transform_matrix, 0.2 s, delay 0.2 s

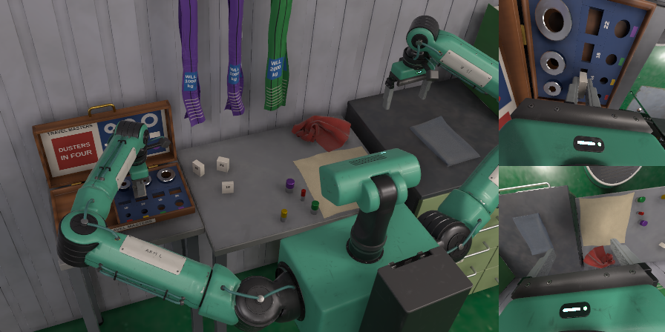R 442 -363 320, 0 0 -100, -1 100 0, 110. L 626 365 62, -1 0 -100, -100 6 1, 14. Base. Camera -528 555 1282, 65 -30 -70, -40 -92 3
right matrix: -1.000 -0.009 -0.003 0.442 -0.009 1.000 -0.004 -0.363 0.003 -0.004 -1.000 0.320; gripper: 0.110
left matrix: -0.058 -0.998 -0.011 0.626 -0.998 0.058 -0.002 0.365 0.002 0.011 -1.000 0.062; gripper: 0.014
base: 0.000 0.000 0.000

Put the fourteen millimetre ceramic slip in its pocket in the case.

right matrix: -1.000 -0.009 -0.003 0.442 -0.009 1.000 -0.003 -0.363 0.003 -0.003 -1.000 0.320
left matrix: -0.058 -0.998 -0.009 0.626 -0.998 0.058 -0.001 0.365 0.002 0.009 -1.000 0.053; gripper: 0.000
